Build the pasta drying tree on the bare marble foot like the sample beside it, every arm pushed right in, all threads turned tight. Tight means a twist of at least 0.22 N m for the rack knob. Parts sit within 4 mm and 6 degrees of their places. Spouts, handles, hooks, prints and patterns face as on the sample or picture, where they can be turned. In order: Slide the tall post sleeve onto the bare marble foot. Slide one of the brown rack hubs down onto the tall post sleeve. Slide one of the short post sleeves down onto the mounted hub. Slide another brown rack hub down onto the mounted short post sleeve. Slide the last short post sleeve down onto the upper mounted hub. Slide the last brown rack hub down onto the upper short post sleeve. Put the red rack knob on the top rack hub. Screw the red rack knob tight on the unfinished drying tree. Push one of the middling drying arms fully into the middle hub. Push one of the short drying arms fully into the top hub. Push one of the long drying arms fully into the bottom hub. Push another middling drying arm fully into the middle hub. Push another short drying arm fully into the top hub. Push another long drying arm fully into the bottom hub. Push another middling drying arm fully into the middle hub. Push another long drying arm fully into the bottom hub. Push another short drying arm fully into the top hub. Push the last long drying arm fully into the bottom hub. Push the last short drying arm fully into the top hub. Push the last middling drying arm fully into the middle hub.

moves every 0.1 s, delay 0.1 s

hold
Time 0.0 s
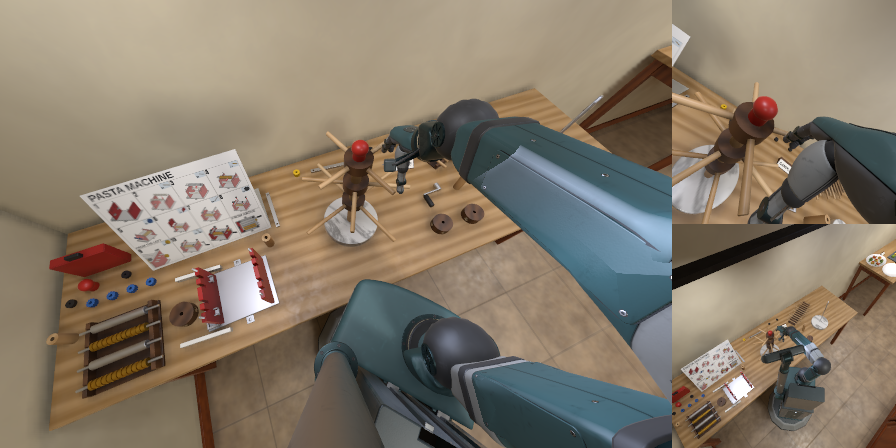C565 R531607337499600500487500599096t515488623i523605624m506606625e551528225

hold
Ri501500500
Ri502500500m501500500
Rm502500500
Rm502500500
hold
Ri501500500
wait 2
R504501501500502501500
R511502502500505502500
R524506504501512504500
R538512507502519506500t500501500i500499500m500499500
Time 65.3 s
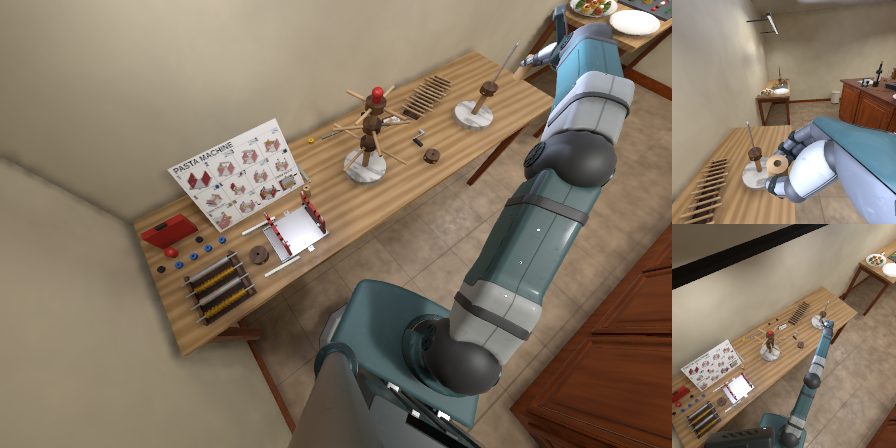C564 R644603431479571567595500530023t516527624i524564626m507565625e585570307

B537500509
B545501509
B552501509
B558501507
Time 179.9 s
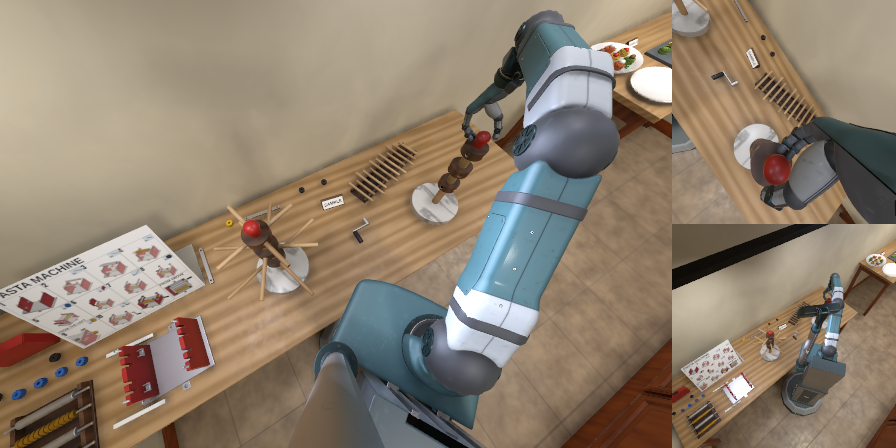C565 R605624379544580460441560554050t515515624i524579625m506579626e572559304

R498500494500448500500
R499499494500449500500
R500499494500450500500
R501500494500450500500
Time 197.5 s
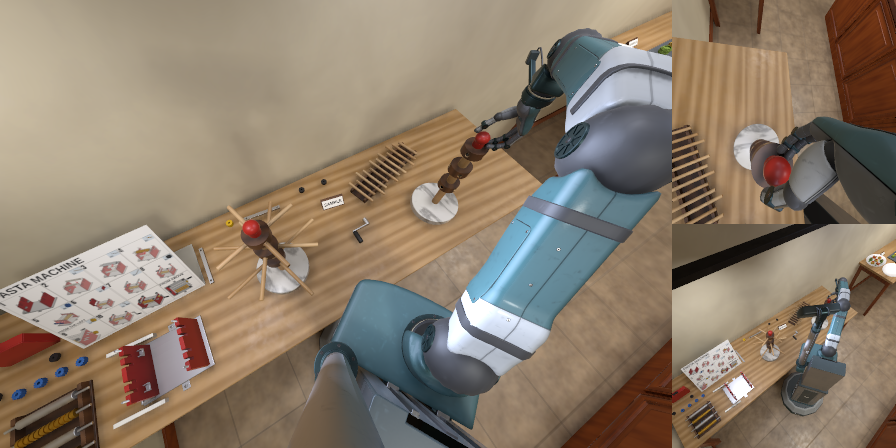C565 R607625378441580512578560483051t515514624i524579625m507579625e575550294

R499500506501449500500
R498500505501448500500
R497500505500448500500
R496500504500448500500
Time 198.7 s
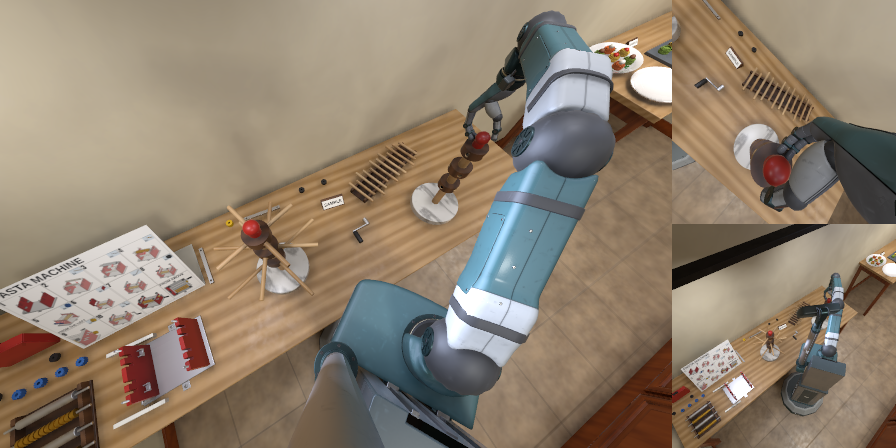C565 R606625379540580455447560560051t515514624i524579625m507579625e572559305

R497500495500447500500
R498500494500448500500
R499500494499449500500
R500499494499450500500
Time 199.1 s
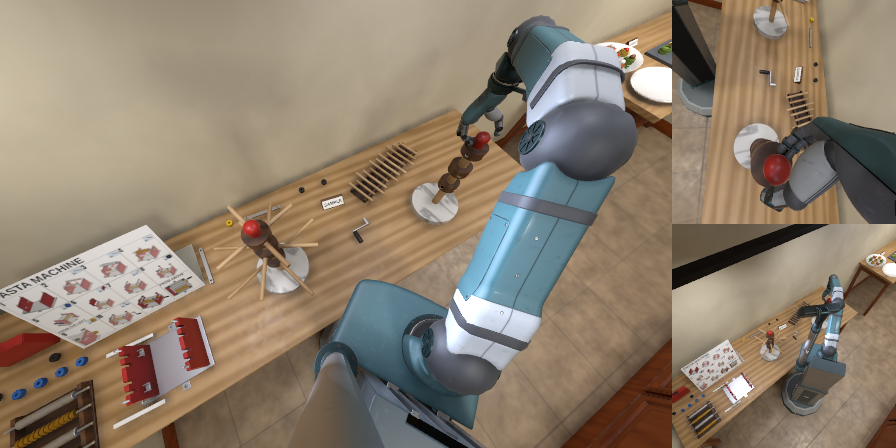C565 R605625379560580492421560512051t515514624i524579625m507579625e569554301

R501499494500450500500
R502500494500451500500
R503500495500453500500
R504501497500460500500
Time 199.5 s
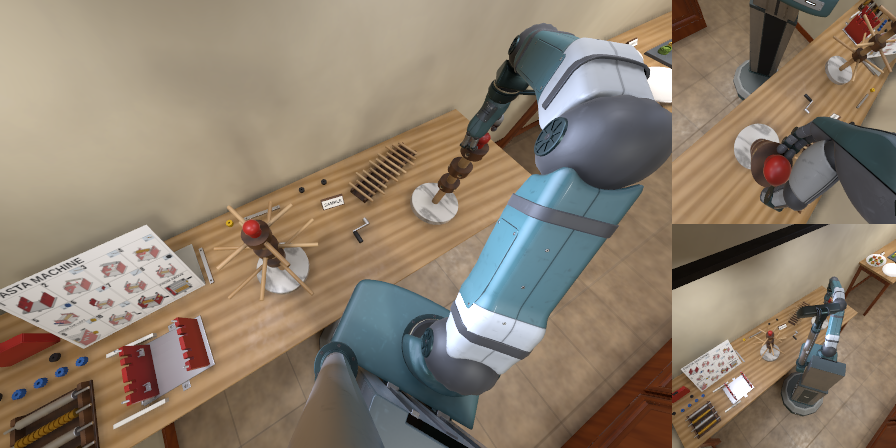C565 R605625378549580535435560454051t515514624i524579625m507579625e567547295

R503502498500470500500
R501502499499483500500
hold
hold
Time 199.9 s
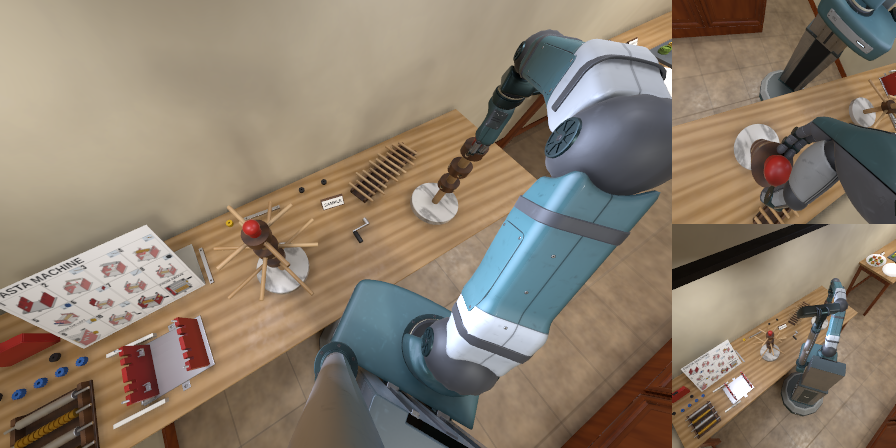C565 R606626378533580550456560433051t515514624i524579625m507579625e567545292

R500501500t500501500
Rt501505500i500498500m500498500
Rt500505500i500495500m500496500
Rt500505500m500495500
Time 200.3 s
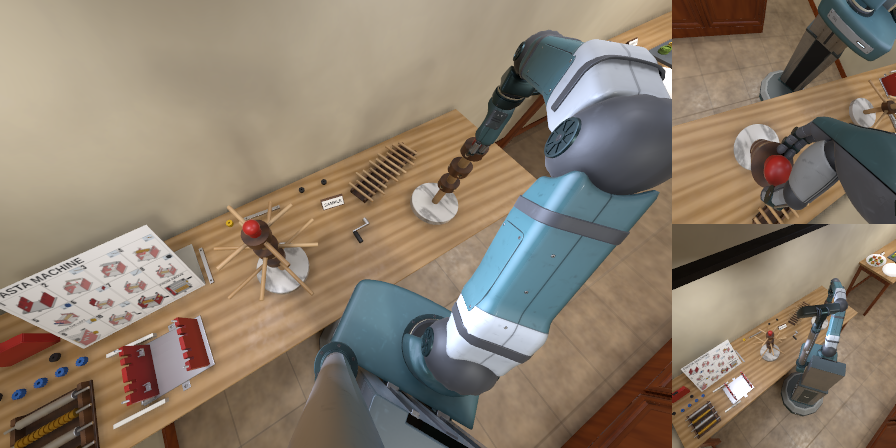C565 R606626378533580550456560433048t515516624i524578625m507578625e568545292

Rt500504500i500495500m500495500
Rt500504500i500495500m500495500
Rt500504500i500495500m500495500
Rt500501500i500495500m499500500
Rt500503499i500499499m500499499
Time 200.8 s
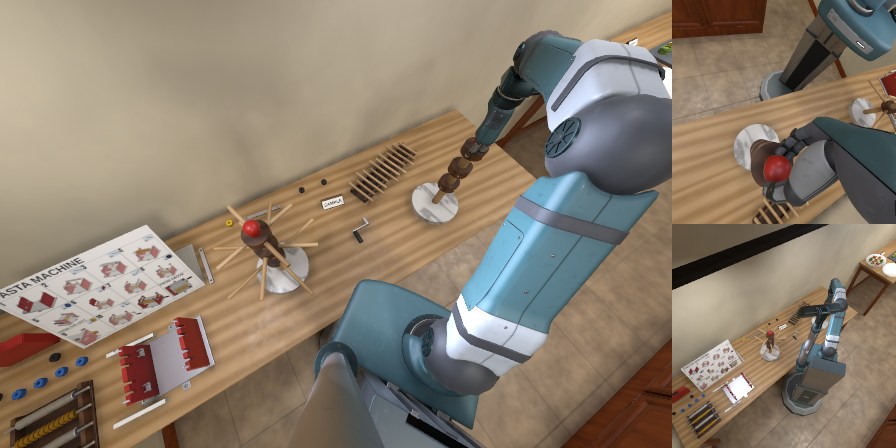C565 R605626378533580550456560433037t515520625i524571626m507573625e568545292

Rt500507498i499498499m500497499
Rt501508498
R500500500501502500500t501505499
R499500501501512500500t500506499
R498500502500524500500i500497500m500496499
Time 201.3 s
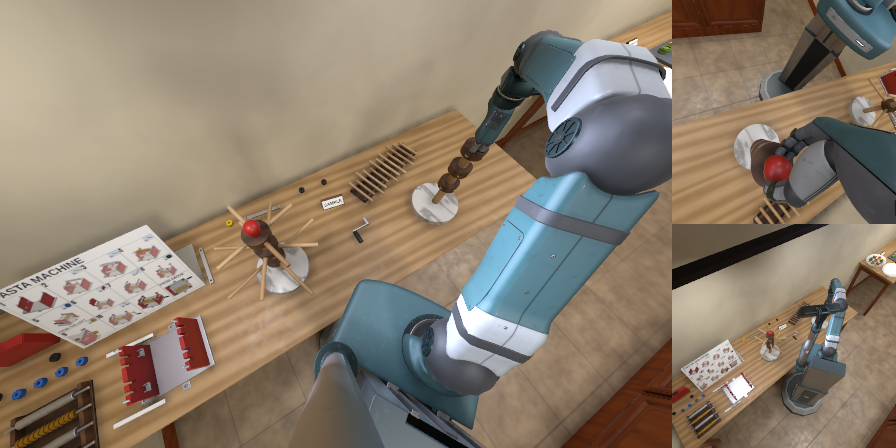C565 R606626378535580549453560435036t515521624i524571625m507573625e567545292

R497501504500536500500t501507499
R497501505500545500500m499495499
R498501506500548500500t502508499
R499501506500549500500t502509499
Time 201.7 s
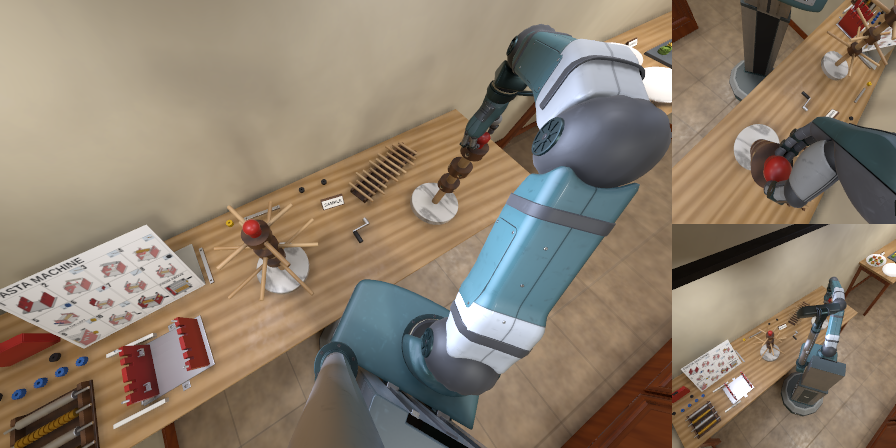C565 R605626378556580521425560471035t515522624i524570625m506573625e567548296

R501501507501551500500t501510498i499496499m500494498
R502501507501551500500
R503501506500552500500
R504501506500552500500
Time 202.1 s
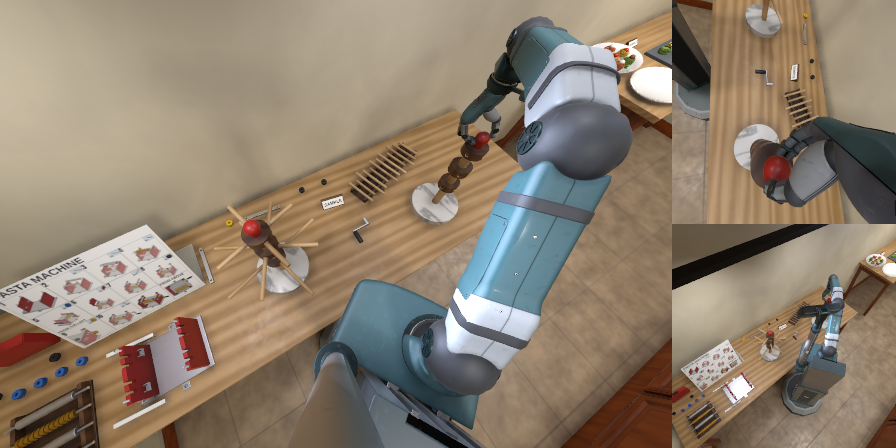C565 R605626379555580476426560531035t515522624i524570625m506573625e570555302

R506501505501553500500
R507501503501553500500
R507501502500553500500
R508501501500553500500
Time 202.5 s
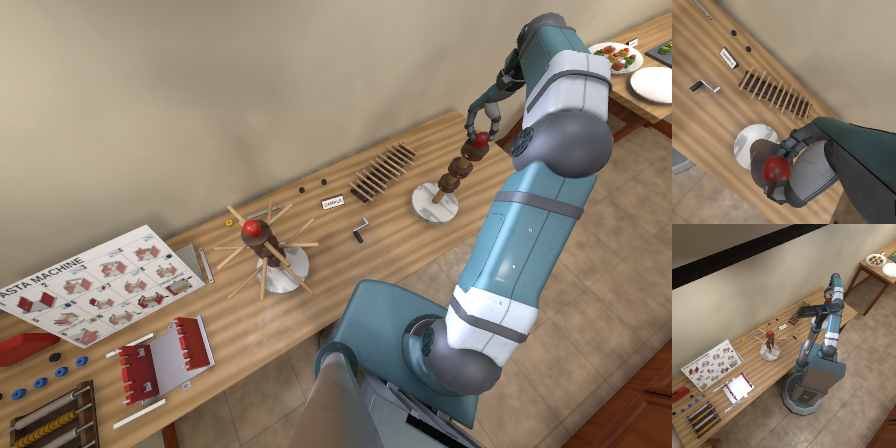C565 R606626380522580444471560574035t515522624i524570625m507572625e573561306

R508501500500554500500
R507501498500554500500
R507501497500554500500
R506501496500553500500
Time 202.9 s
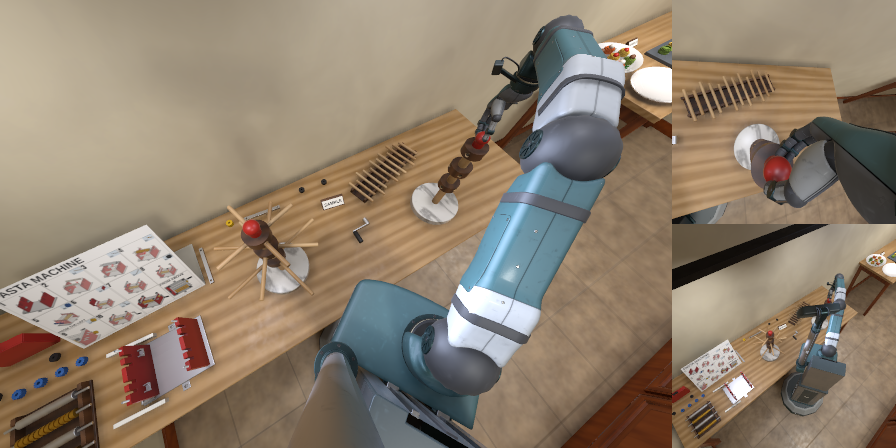C565 R607626380474580446535560572035t515521624i524570625m507572625e577562305

R505501495500553500500
R504501494500553500500t502511499
R503501493500551500500
R501500493500551500500
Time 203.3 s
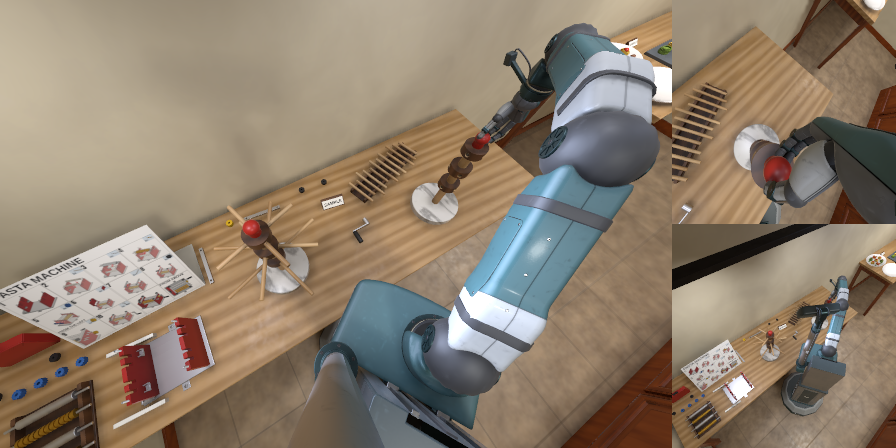C565 R607626379443580482576560525035t515521624i524569625m507572625e577556300

R500501493500551500500
R499501494500550500500
R497501495499549500500
R496501495499548501500
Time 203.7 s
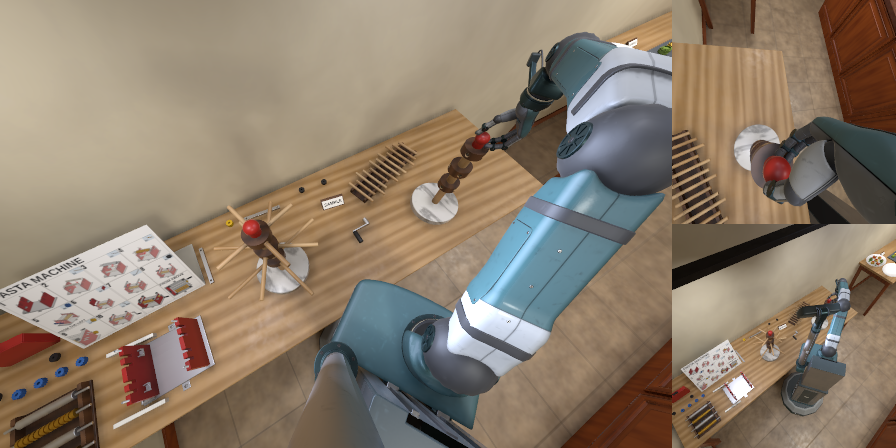C565 R607626378446580527572560465034t515521625i523569625m507571624e575549294

R496501496500548500500
R495501497500548500500
R494501499499547500500
R495501500499545500500
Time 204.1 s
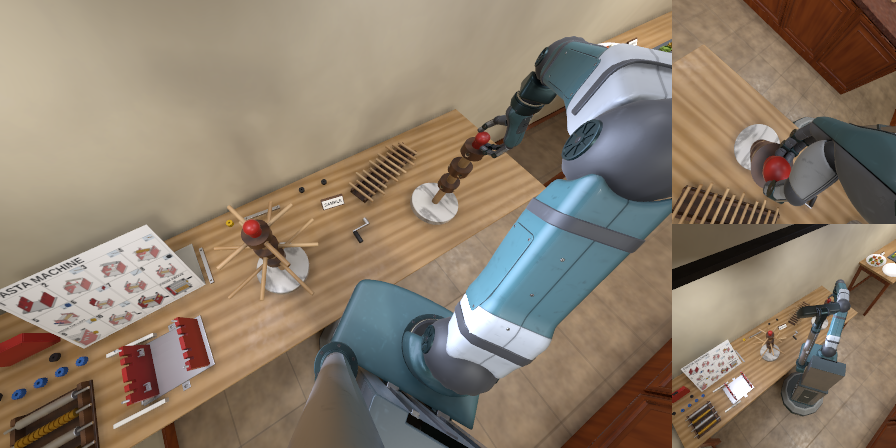C565 R607626377478580556530560426034t515521625i523569625m507572624e571545290

R495502500500539500500
R496502501500530500500
R498501501500517500500
Rt501508499i500498500m499496500
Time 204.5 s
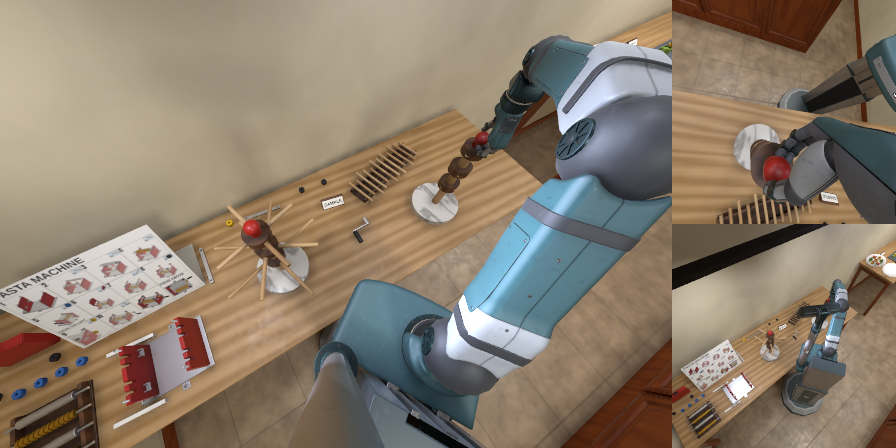C565 R606626377509580560488560421034t515521625i523569625m507571624e569544290

Rt501503500i500499500m500499500
Rt500499500i500501500m500501500
Rt500497500i500504500m500504500
Rt500495500i500506500m500506500
Rt500493499i500510500m500506500
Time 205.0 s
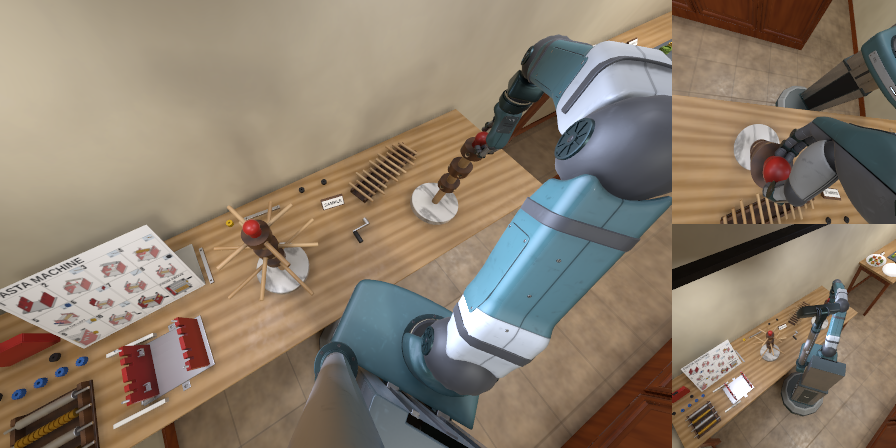C565 R606626377510580559487560421039t515519625i524571625m506573625e568544290

R500500501t500495499i500507500
Rm500503500
Rt501500500
hold
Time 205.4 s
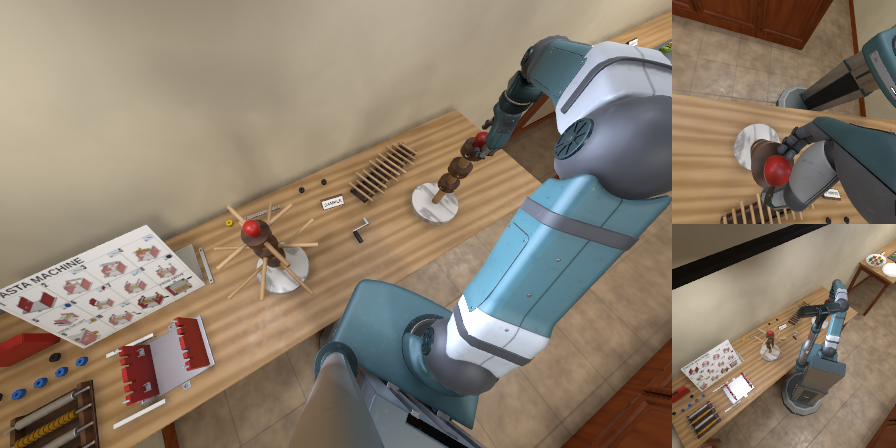C565 R606626377510580560487560421051t515513624i524579625m506579625e568544290

Rm500500501
Rt500501500
hold
R501499500500498500500
R502498500500488500500
R503498500500476500500
R504498500500465500500
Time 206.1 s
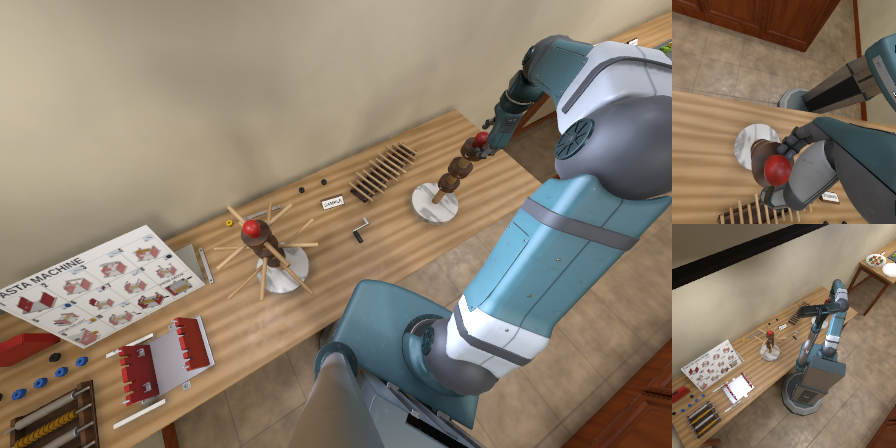C565 R606626377505580560493560421050t515514624i524579625m506579626e569544290

R505499501500457500500
R506500502500454500500
R505500503500453500500
R504500504500452500500
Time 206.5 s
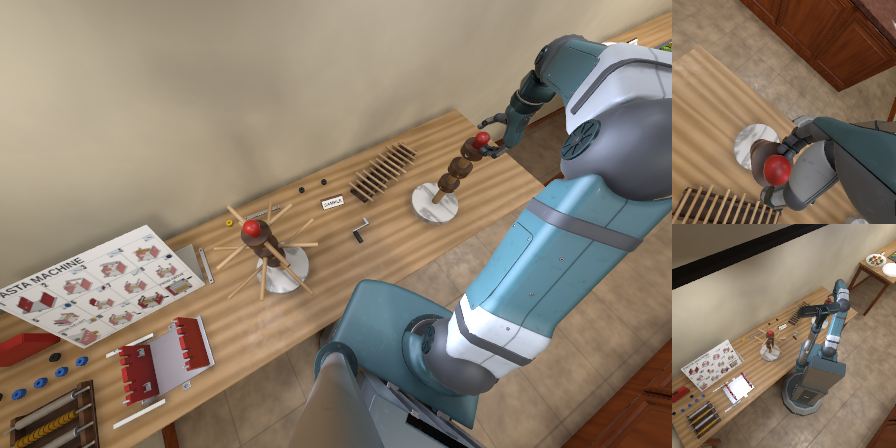C565 R607625378470580552540560431050t515514624i524579625m506579626e571545290

R503500504500452500500
R502500505500451500500
R502500506500450500500
R501500506501450500500
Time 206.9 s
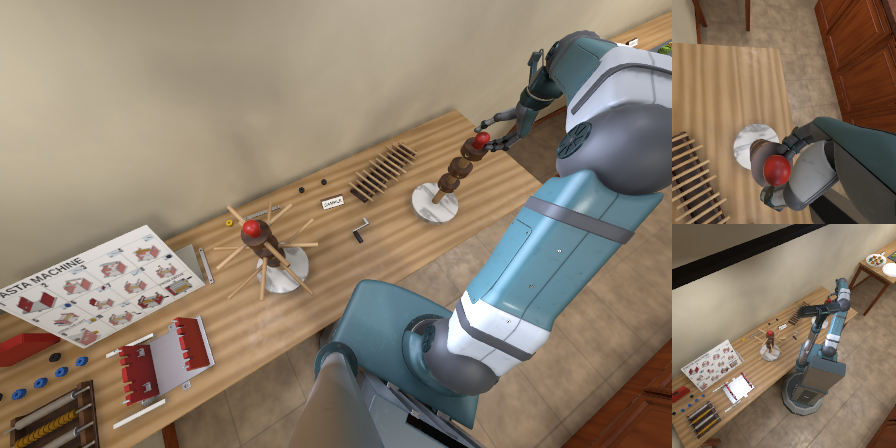C565 R607625378442580518576560476050t515514624i524579625m506579626e575550294

R499500506501449500500
R497500505500448500500
R497500505500448500500
R496500505500448500500
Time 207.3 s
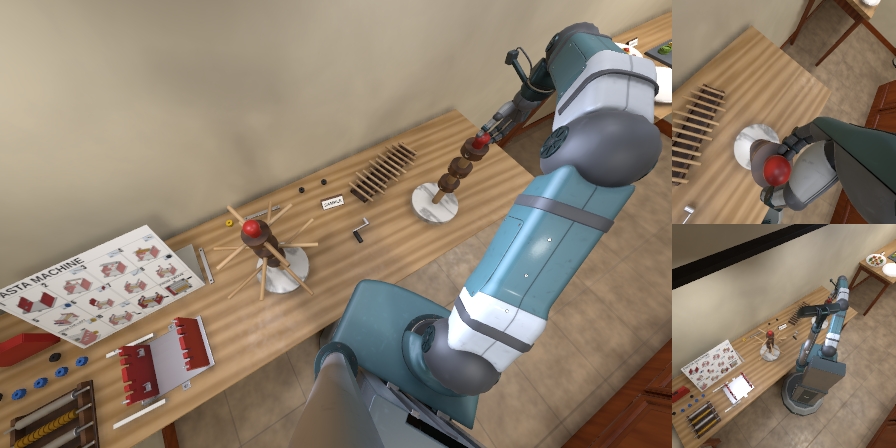C565 R607625379446580472571560536050t515514624i524579625m506579626e577556300

R495500504500447500500
R494500502500447500500
R494500501500447500500
R493500500500446500500
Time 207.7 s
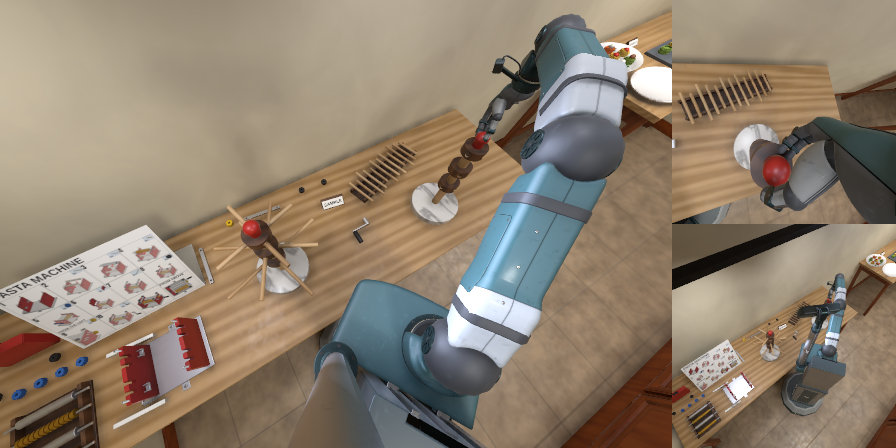C565 R606625380483580442523560576050t515514624i524579625m506579626e577562305

R494500498500446500500
R494499497500447500500
R495499496500447500500
R496500496500447500500
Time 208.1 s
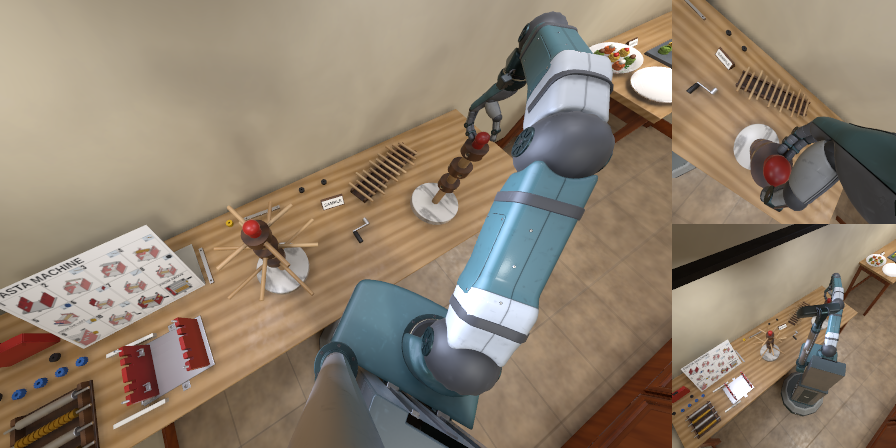C565 R605625379530580448460560569050t515514624i524579625m506579626e573560305

R497500495500448500500
R498500494500449500500
R499499493500449500500
R500499494499449500500
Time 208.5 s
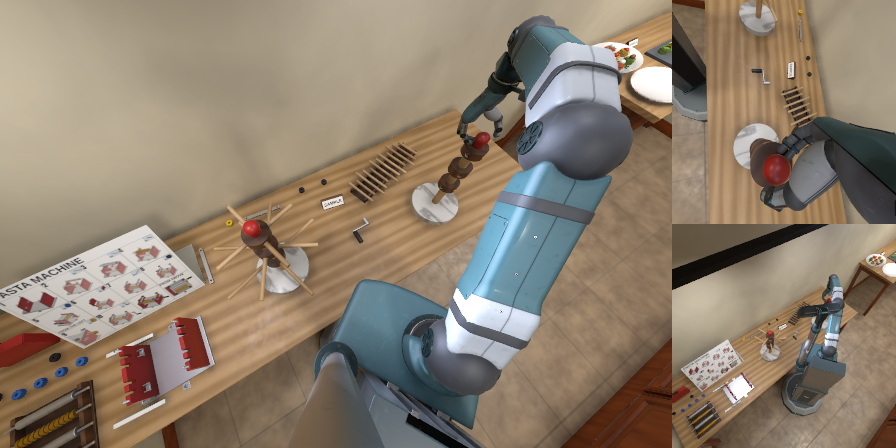C565 R605625379558580486423560520050t515514624i524579625m506579626e569554301

R501500495499450500500
R502500495500451500500
R503500495500453500500
R504501496500460500500
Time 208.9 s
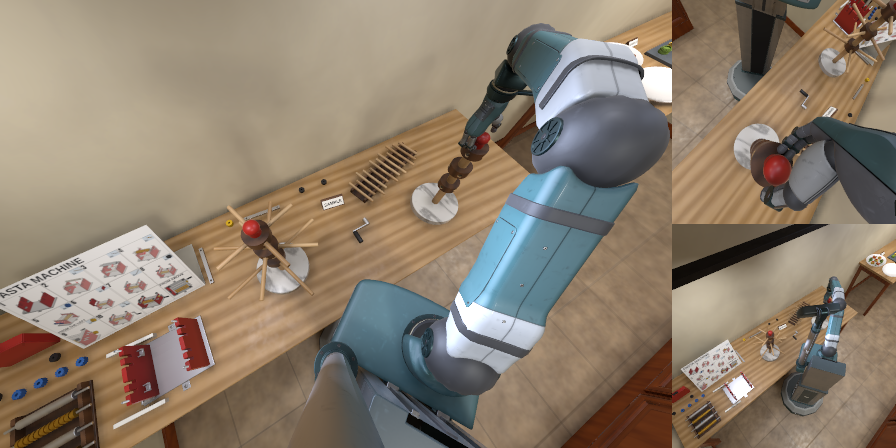C565 R605625378552580530431560461050t515514624i524579625m506579626e567548295

R503502498500470500500
R501502499500483500500
hold
hold
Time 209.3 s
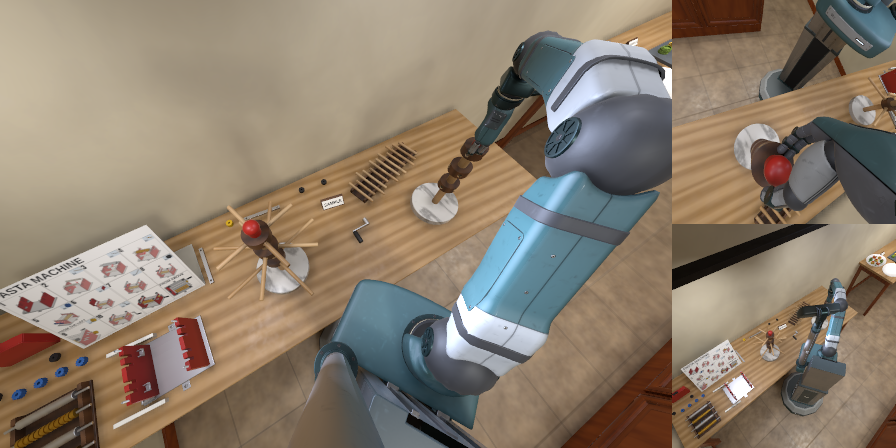C565 R605626378534580550456560434050t515514624i524579625m506579626e567545292

hold
R501500500
Rt500505500i500498500m500497499
Ri500496500m500495499
Rt500505500i500496500m500495500
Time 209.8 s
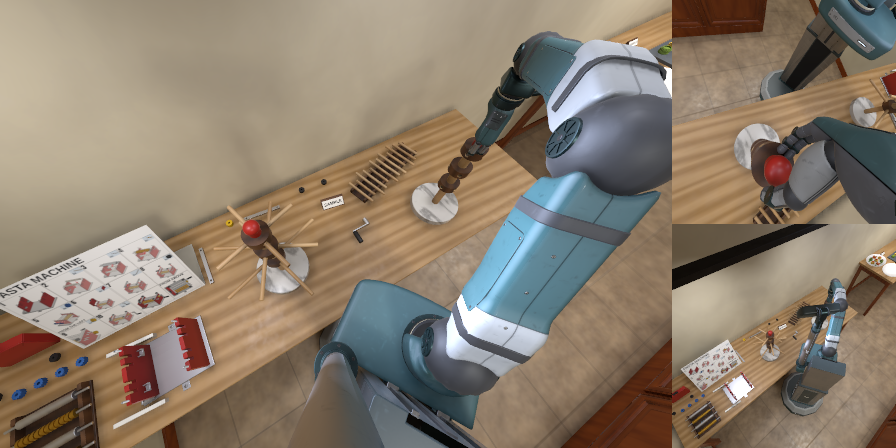C565 R606626378533580550456560434049t515515624i524579625m506579625e567545292

Rt500504500i500496500m500496500
Rt500504500i500496500m500496500
Ri500496500m500495500
Rt499500500i500496500m500499500
Rt500499500i500496500m500501500
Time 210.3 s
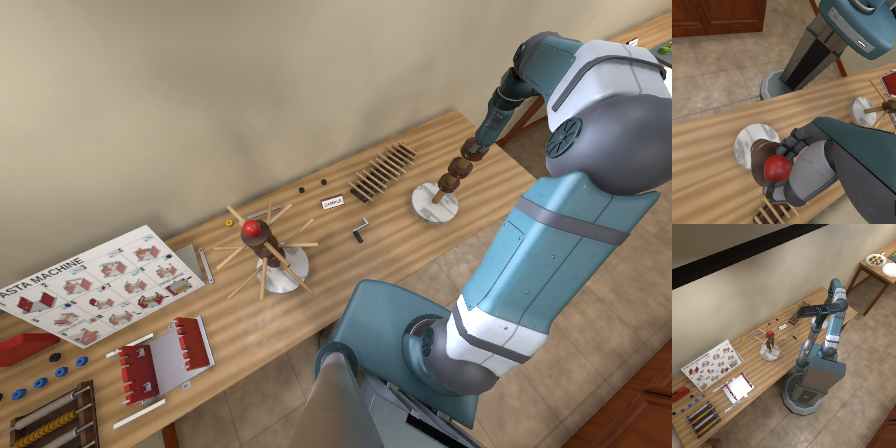C565 R606626378533580550456560434037t515520624i524572625m506573625e568545292

Ri500496500m500501500
Ri500501500m500499500
Rt500505500i500499500m500497500
Rm500497499
R500500500499502500500t500505499i500499500
R499500501499510500500t500505499i500499500m500497499
R498501502500521500500t501506498i500498499m500497499
